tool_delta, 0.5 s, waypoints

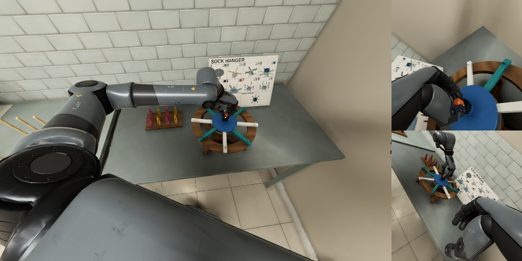R 521 293 130, 0 100 1, -53 0 85, 38, tips 17 20 124, 26 74 124, 6 74 124, -13 40 67. L 142 466 430, 1 100 1, -93 1 -36, 10, tips 18 -35 122, 25 -63 124, 6 -62 123, -14 -42 56. Base. Camera 1445, 0 81 58, 100 0 0

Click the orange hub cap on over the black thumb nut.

R500500500500500500501t500499500i500500500m500500500r500500500 L500500503500500500490t501494498i500503499m500502499r500500500 B500500500
